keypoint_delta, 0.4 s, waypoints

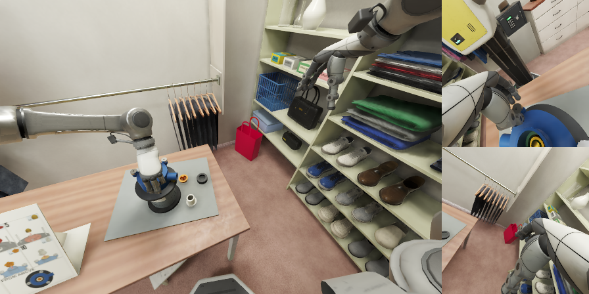R 261 172 399, 0 100 0, -13 0 99, 104, tips 9 -10 133, 25 112 135, 7 113 135, -11 113 131. L -245 469 307, -6 100 7, -44 -9 90, 29, tips 15 -28 134, 26 -74 135, 7 -74 135, -11 -44 71. Base. Camera 699, 0 68 73, 100 0 0

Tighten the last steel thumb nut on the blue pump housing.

R500500500501500500501500500 L499500500479501467524499536t500499500m499500500r500500500 B500500500
